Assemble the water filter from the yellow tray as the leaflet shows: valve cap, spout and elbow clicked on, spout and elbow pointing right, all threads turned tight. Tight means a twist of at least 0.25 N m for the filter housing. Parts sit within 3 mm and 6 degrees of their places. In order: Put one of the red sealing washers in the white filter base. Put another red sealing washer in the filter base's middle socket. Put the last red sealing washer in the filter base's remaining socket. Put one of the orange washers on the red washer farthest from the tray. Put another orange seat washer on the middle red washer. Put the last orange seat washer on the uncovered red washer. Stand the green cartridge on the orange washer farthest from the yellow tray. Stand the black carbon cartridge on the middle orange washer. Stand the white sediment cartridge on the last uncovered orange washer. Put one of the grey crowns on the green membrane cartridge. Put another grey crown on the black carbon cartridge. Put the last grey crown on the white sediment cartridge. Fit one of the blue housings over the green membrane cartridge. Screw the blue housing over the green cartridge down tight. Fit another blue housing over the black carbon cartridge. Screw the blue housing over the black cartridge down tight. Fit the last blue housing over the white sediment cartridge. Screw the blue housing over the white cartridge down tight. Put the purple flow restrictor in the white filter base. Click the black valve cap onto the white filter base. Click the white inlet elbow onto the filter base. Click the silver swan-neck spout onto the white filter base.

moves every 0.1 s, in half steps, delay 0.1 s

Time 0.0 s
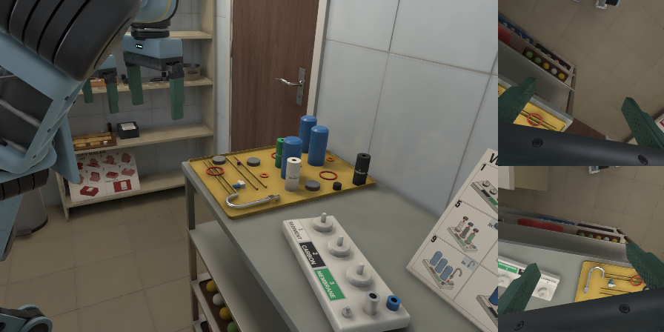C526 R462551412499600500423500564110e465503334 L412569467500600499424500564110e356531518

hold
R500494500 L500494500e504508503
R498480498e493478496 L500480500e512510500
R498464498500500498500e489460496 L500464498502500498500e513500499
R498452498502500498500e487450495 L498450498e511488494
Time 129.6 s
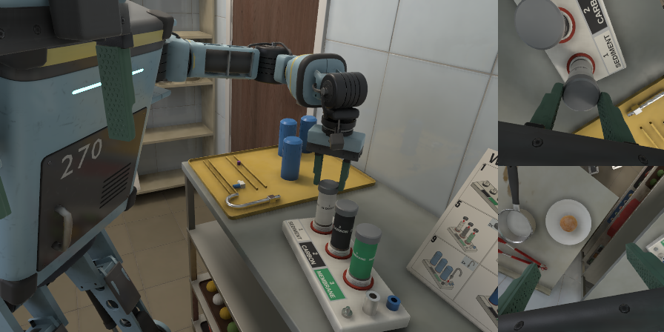C526 R475527306499600501529500596110e402474278 L551597426500600501411500545045e519543496

hold
L500502500500500500510
hold
hold
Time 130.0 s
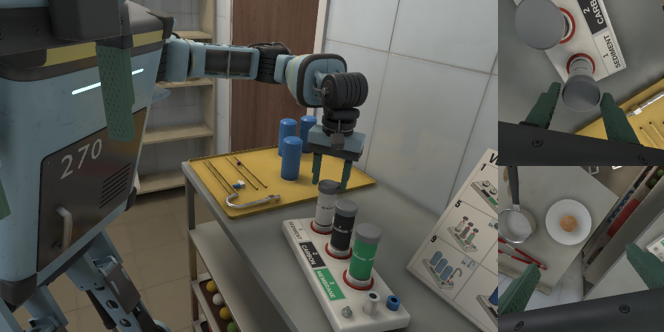C526 R475528306499600501529500596110e402474278 L551597426500600501411500545055e519543496

hold
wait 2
L500480500
L499460506500498500521
L495454534500488500500
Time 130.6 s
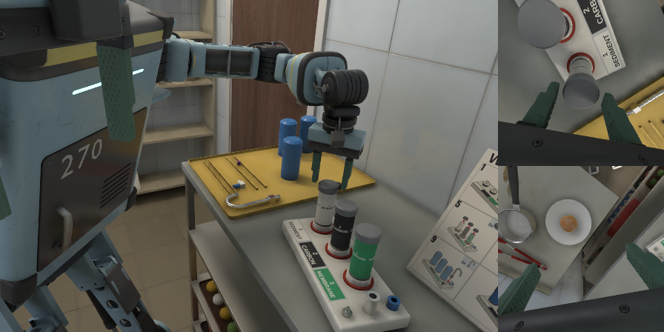C526 R475527306499600501529500596110e402474278 L551594426500600501411500545055e519543496

L490460567500478500500
L487472589500470500500
L483488599500466500500
L485498603500466500500
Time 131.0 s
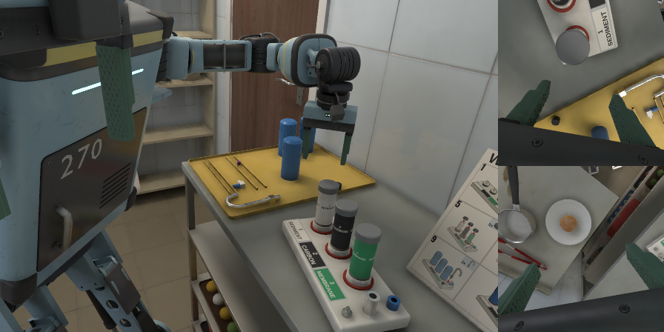C526 R475527306499600501529499596110e402474278 L549587441500600501404500528076e513539506

L485500601500466500500
L485498601500464500500
L485500601500464502500
L485502601500466502500
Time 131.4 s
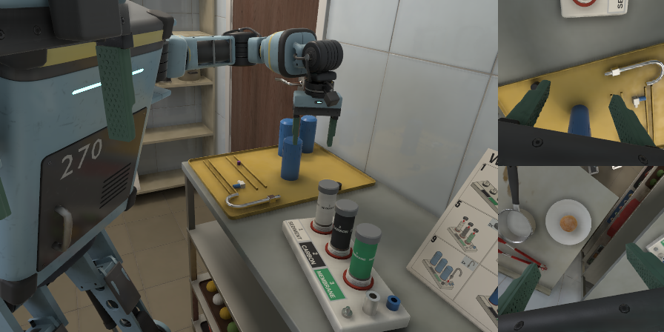C526 R475527306499600501529499596110e402474278 L545586464500600500400500501076e498538521

L485500603500466500500
L485502603500464500500
L485506601500464500500
L486514595500468500500
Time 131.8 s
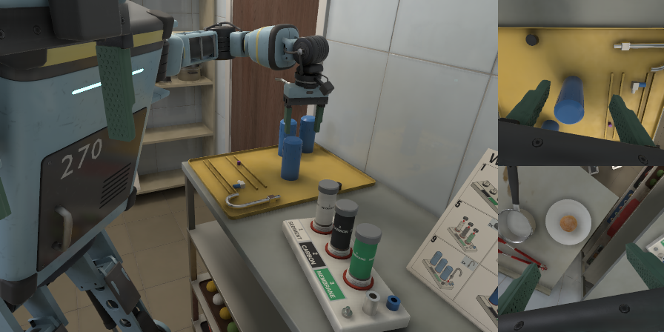C526 R475527306499600501529499596110e402474278 L542587486500600500403500474076e482535532

L488522587500470500500
L492530558500480500500
L496534528502492500500
L500524510
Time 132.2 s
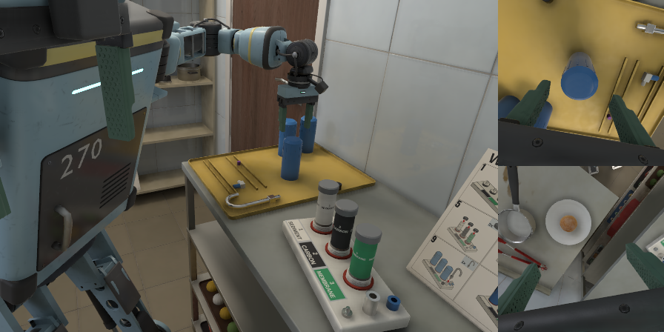C526 R475527306499600501529499596110e402474278 L540592502500600499410500457076e470533536

hold
hold
hold
L500516500
L500532500500498500500
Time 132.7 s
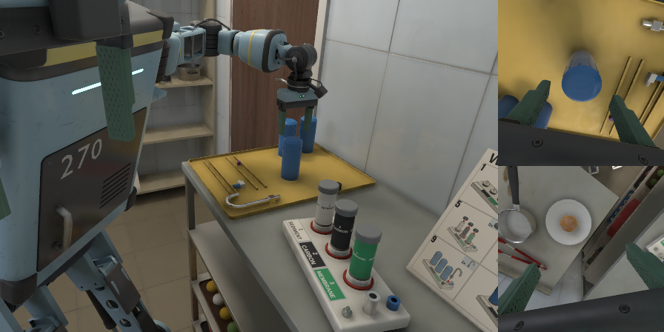C526 R475527306499600501529500596110e402474278 L540594503500600500410500457076e470533536

L500542500
L500544500
L498542498
L500536500
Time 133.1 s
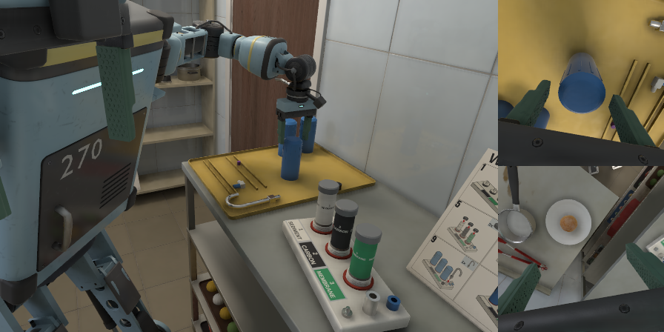C526 R475527306499600501529500596110e402474278 L540603503500600500410500456076e471534536

L500528500
L500520500
L500510500
hold
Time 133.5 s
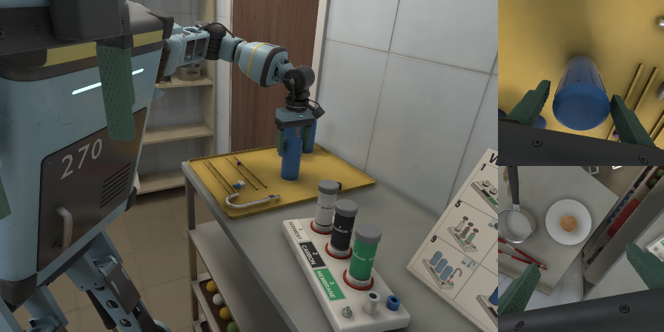C526 R475527306499600501529500596110e402474278 L539609503500600500410500456076e472535535

hold
L500500500500500498472
hold
hold
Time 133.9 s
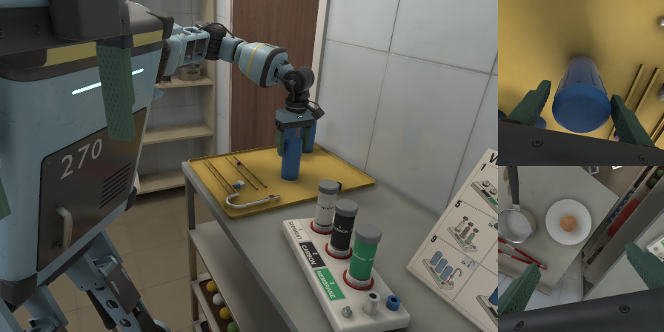C526 R475527306499600501529500596110e402474278 L540610503500600500410500456068e472535535

hold
hold
hold
L500478500
L500452498
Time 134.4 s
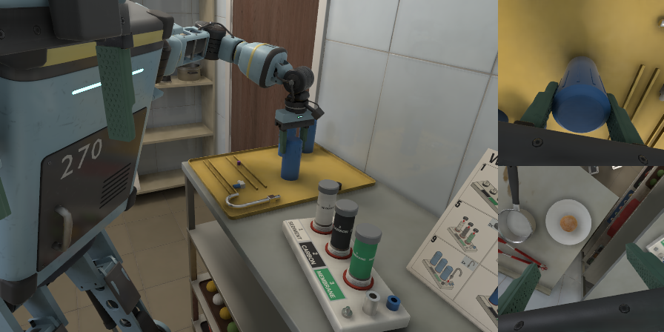C526 R475528306499600501529500596110e402474278 L539609503500600500410500456058e472535535

L502426492
L501412486
L503404474500496502500
L506406460500494502500
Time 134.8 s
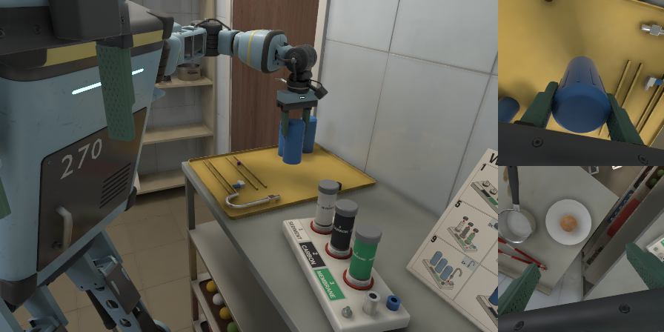C526 R475527306499600501529500596110e402474278 L540592501501600500410501455058e471533536

L510412443500494500500
L513420429500490500500
L515434417500486500500e567498473
L517446410500484500500
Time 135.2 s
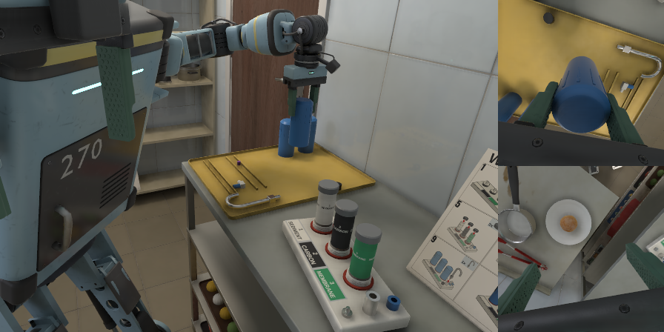C526 R475527306499600501529500596110e402474278 L542574487500600500414500450058e479534533

L519452400500482500500
L518466395500480500500
L518478395498476500500
L518482395498476500500
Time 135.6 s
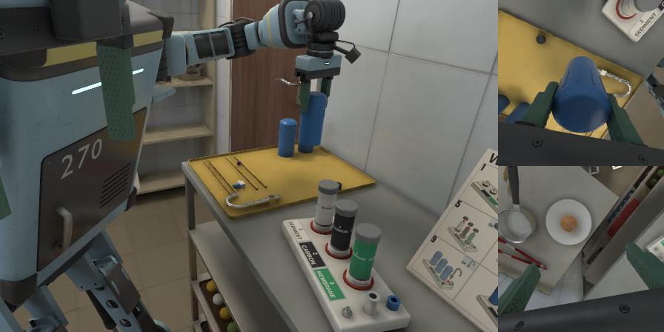C526 R475528306499600501529500596110e402474278 L546565465500600500422500437058e495532523

L518488395500476500500
L518494393500474500500e565486426
L518498393500474500500e554474428
L520498394498474498500e551476421
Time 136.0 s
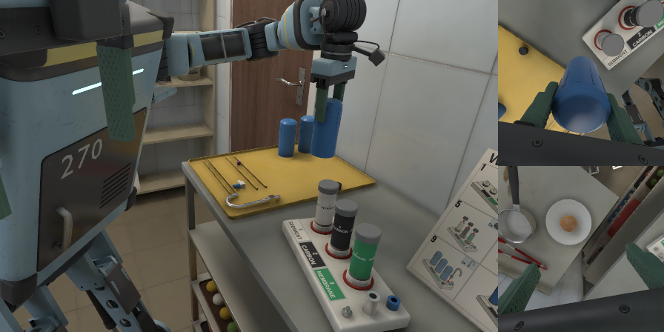C526 R475528306499600501529500596110e402474278 L550563442499600500436500423058e511531508

L520498394498474498500e546482418
L518500393500476500500
L518498395500476500500
L518502395500478500500
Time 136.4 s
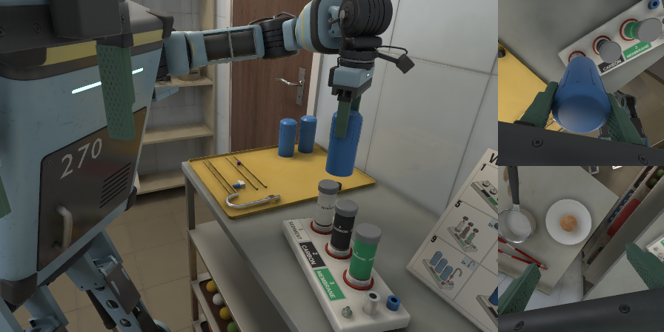C526 R475527306499600501529500596110e402474278 L554563418500600501452500412058e522526489

L518500393498480498500
L518502393498482498500
L517510397500484498500
L515520407500486500500
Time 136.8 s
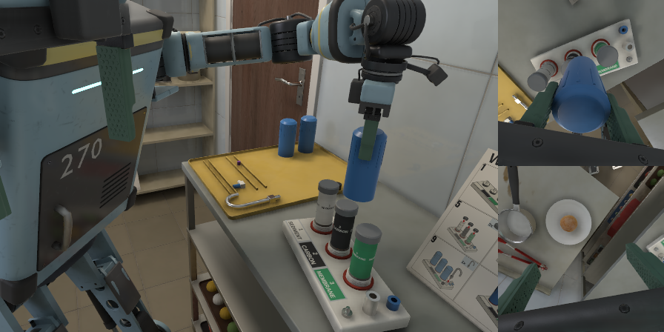C526 R475527306499600501529500596110e402474278 L559563395500600500466500406058e528525467

L511530437498492500500
L507534469498496498500
L504522491
hold
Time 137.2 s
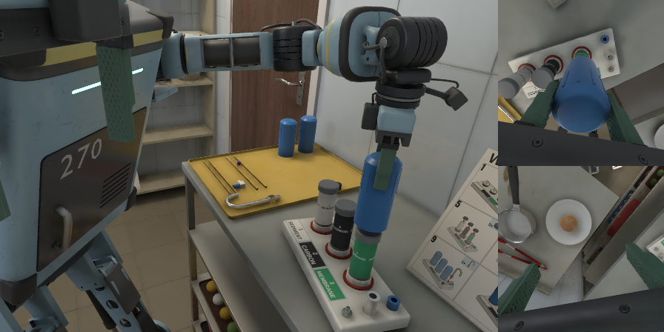C526 R475528306499600501529500596110e402474278 L561570383500600500471500404058e529527453

L500500500
hold
hold
hold
L500510502
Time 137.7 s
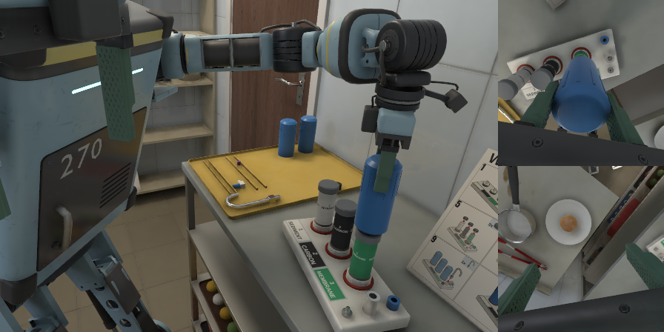C526 R475527306499600501529500596110e402474278 L561570383500600500471500404058e529527452

L499518504
L499520504
L500518500
L500528500
